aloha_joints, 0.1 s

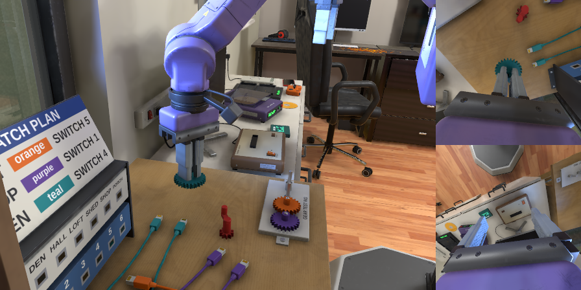R joints 141 9 69 103 113 87 -129, 356 48 977, 0 0 -100, 0 100 0, 94. L joints 132 11 -27 92 33 -49 -51, 490 467 771, 1 0 -100, 38 92 0, 11. Torso joints 624. Camera 208 957 1080, 38 -83 -41, -90 -43 3
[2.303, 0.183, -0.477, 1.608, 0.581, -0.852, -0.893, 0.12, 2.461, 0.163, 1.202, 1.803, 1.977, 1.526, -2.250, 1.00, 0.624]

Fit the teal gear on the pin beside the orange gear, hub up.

[2.460, 0.116, -0.490, 1.889, 0.566, -0.732, -0.968, 0.00, 2.462, 0.163, 1.203, 1.804, 1.976, 1.525, -2.249, 1.00, 0.624]
